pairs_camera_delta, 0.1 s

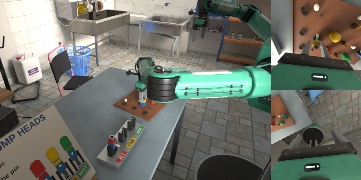R 408 -337 1255, -3 86 50, 66 -36 66, 110. L 44 48 1092, -3 87 50, 51 -41 75, 36. Camera 642, 3 -86 -50

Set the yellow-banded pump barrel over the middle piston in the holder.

R: position x=+0 y=+0 z=+0 rotation rx=+0.0 ry=+0.0 rz=+0.1 | L: position x=+0 y=+4 z=+3 rotation rx=+0.1 ry=+0.0 rz=+0.1
